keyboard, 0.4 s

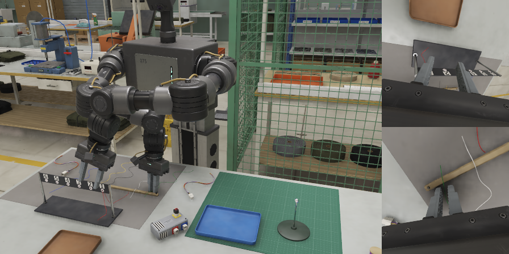R -161 721 1139, -8 99 -11, -83 0 56, 12. L -334 572 956, -34 94 1, -90 -33 30, 44. Base. Camera 1537, -1 38 92, 100 3 0

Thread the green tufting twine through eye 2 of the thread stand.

R> d1 f1 w1 L> d1 r6 w19 i3 e1 l2
